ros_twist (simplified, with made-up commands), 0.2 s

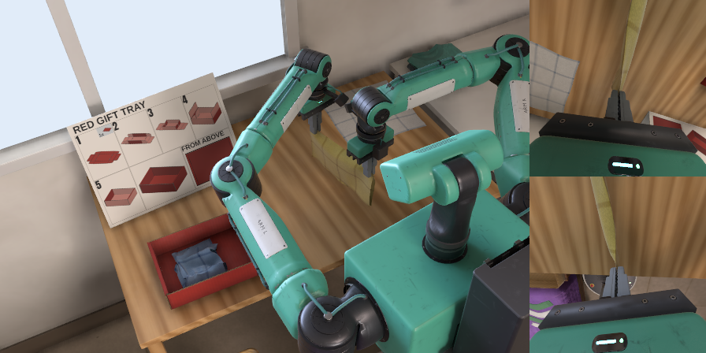R 428 -121 922, -1 0 -100, 9 -100 0, 2. L 640 -102 922, 0 1 -100, -11 99 1, 2. Base. Camera -402 554 2040, 63 -29 -72, -51 -86 -9

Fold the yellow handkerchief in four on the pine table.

right_twist: {linear: {x: -0.037, y: 0.055, z: -0.008}, angular: {x: -0.01, y: 0.00, z: -0.57}}
right_gripper: {position: 0.000}
left_twist: {linear: {x: -0.036, y: -0.061, z: -0.009}, angular: {x: -0.02, y: -0.02, z: -0.57}}
left_gripper: {position: 0.000}
cmd_vel: {linear: {x: 0.000, y: 0.000}, angular: {z: 0.00}}
